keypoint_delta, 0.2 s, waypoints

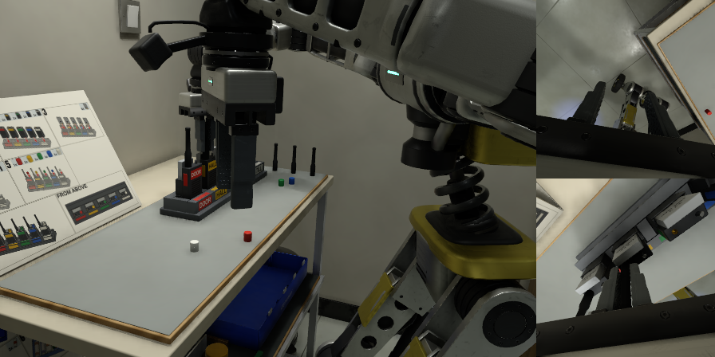R -136 226 1020, 0 100 0, 73 0 68, 14. L -31 141 446, 0 100 0, -32 0 95, 54. Base. Camera 1180, 1 28 96, 100 -4 0

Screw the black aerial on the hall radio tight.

R500501500497500518502500484 L500500500500500501500499501 B500500500
